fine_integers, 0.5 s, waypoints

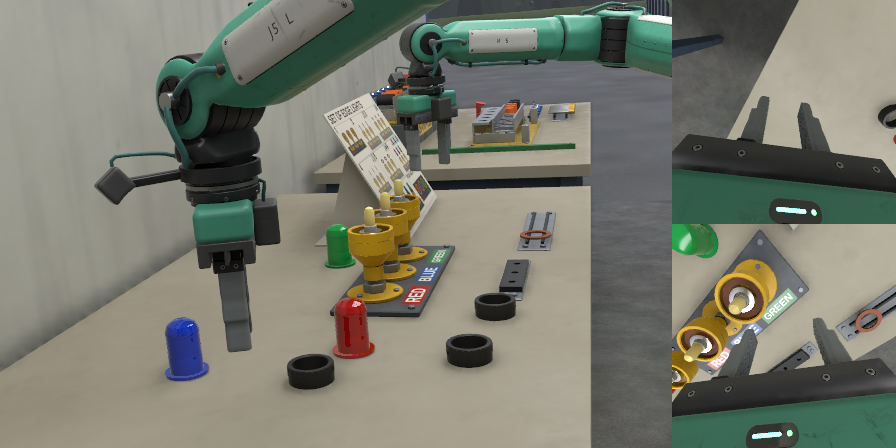R 581 -446 181, 0 0 -100, -54 -84 0, 66. L 603 405 181, 0 0 -100, 36 -93 -1, 34. Base. Camera 296 1076 442, 29 -93 -23, -96 -28 -8
58085,-44556,18080,-30118,8814,-51,6582,60314,40543,18134,-30841,-5708,11,3422,0,0,0

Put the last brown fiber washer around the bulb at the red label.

44797,-52228,15373,-30325,8189,-19,6582,60279,40502,18176,-30826,-5705,1,3422,6,-1,4
